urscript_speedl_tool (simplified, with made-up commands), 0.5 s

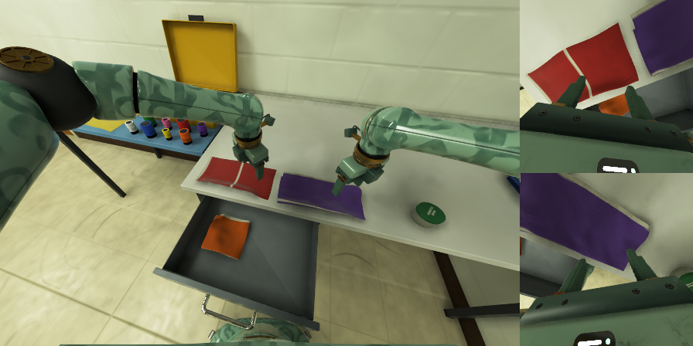R 256 407 305, 2 100 5, 91 -4 41, 72. L -24 404 379, 3 99 14, 58 9 -81, 72. Base. Head 0 49. Camera 1300, 0 75 66, 100 0 0

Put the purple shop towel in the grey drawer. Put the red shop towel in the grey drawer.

right: speedl(in_tool([0.042, -0.023, 0.007, 0.05, -0.08, 0.55]), a=5)
right: rq_move(82)
left: speedl(in_tool([-0.024, -0.075, 0.008, -0.07, -0.12, -0.56]), a=5)
left: rq_move(81)
set_base([0.000, 0.000, 0.000])
set_head([0.00, 0.00])
